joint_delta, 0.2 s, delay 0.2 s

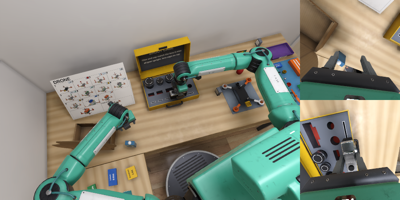R joints 78 30 -84 103 -100 92 -3, 556 -89 146, 0 0 -100, -96 26 0, 34. L joints 103 54 -114 115 -89 74 -121, 522 265 151, 1 0 -100, 0 -100 0, 67. Torso joints 654. Base. Camera 189 226 1097, 39 -14 -91, -49 -87 -8

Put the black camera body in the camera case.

R537542524374530514331490 L500500500501500500500500 B500500500
